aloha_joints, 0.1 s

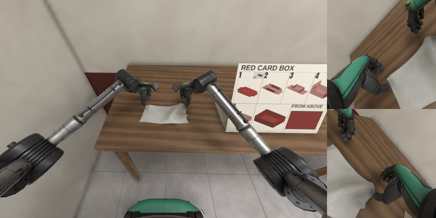R joints 42 21 -34 90 23 -74 20, 598 -115 849, 0 -2 -100, 98 22 0, 45, tips 15 16 124, 21 77 125, 4 77 125, -12 77 121, -28 79 109. L joints 50 26 -47 88 31 -70 29, 599 91 850, -1 0 -100, -97 24 1, 45, tips 15 -17 124, 21 -77 126, 4 -76 125, -12 -78 122, -27 -79 109. Torso joints 256. Base. Head 0 42. Camera 132 0 1306, 66 0 -75, 0 -100 0
[0.878, 0.456, -0.826, 1.544, 0.543, -1.223, 0.501, 0.47, 0.015, -0.017, 0.124, 0.021, -0.077, 0.126, 0.004, -0.076, 0.125, -0.012, -0.078, 0.122, -0.027, -0.079, 0.109, 0.729, 0.361, -0.589, 1.574, 0.398, -1.300, 0.345, 0.47, 0.015, 0.016, 0.124, 0.021, 0.077, 0.125, 0.004, 0.077, 0.125, -0.012, 0.077, 0.121, -0.028, 0.079, 0.109, 0.256, 0.000, 0.000, 0.000, -0.001, 0.734]

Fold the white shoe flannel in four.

[0.925, 0.478, -0.833, 1.543, 0.629, -1.222, 0.425, 0.47, 0.015, -0.016, 0.124, 0.021, -0.077, 0.126, 0.003, -0.076, 0.125, -0.012, -0.078, 0.122, -0.027, -0.079, 0.109, 0.762, 0.375, -0.576, 1.579, 0.470, -1.317, 0.267, 0.47, 0.015, 0.016, 0.124, 0.021, 0.077, 0.125, 0.004, 0.077, 0.126, -0.012, 0.077, 0.121, -0.028, 0.079, 0.109, 0.255, 0.000, 0.000, 0.000, -0.003, 0.734]
